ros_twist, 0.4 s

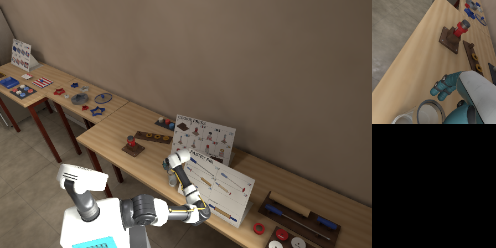R 455 -348 126, 0 0 -100, 83 55 0, 73, tips 15 3 124, 24 91 126, 6 90 125, -10 40 66, -22 39 60. Base. Camera -612 -278 1380, 76 -13 -64, -22 -97 -6

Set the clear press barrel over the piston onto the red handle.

twist: {linear: {x: -0.001, y: 0.000, z: -0.002}, angular: {x: 0.00, y: 0.00, z: 0.00}}
gripper: {position: 0.063}
thumb: {thumb_x: 0.000, thumb_y: 0.015, thumb_z: 0.000}
index: {index_x: 0.000, index_y: -0.010, index_z: 0.000}
middle: {middle_x: 0.000, middle_y: -0.013, middle_z: 0.000}
ring: {ring_x: 0.000, ring_y: 0.000, ring_z: 0.000}
little: {little_x: 0.000, little_y: 0.000, little_z: 0.000}
cmd_vel: {linear: {x: 0.000, y: 0.000}, angular: {z: 0.000}}
